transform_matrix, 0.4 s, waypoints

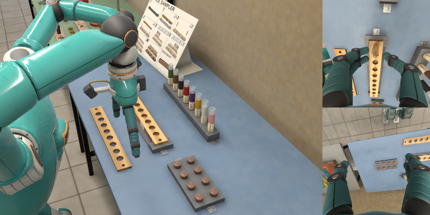R 327 -293 344, 0 0 -100, 0 100 0, 126, tips 0 -75 146, 12 74 147, -12 74 147. L 457 347 110, -3 -1 -100, 100 9 -3, 32, tips 0 25 145, 12 -24 146, -12 -25 146. Base. Camera 218 -917 856, 24 78 -58, 95 -30 -1
right matrix: -1.000 0.000 0.001 0.327 0.000 1.000 0.002 -0.293 -0.001 0.002 -1.000 0.344; gripper: 0.126; thumb: 0.000 -0.075 0.146; index: 0.012 0.074 0.147; middle: -0.012 0.074 0.147
left matrix: -0.093 0.995 -0.034 0.457 0.996 0.092 -0.010 0.347 -0.006 -0.035 -0.999 0.110; gripper: 0.032; thumb: 0.000 0.025 0.145; index: 0.012 -0.024 0.146; middle: -0.012 -0.025 0.146
base: 0.000 0.000 0.000

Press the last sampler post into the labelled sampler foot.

right matrix: -1.000 0.000 0.000 0.328 0.000 1.000 0.001 -0.293 0.000 0.001 -1.000 0.344
left matrix: -0.093 0.995 -0.031 0.459 0.996 0.093 0.000 0.382 0.002 -0.031 -1.000 0.135
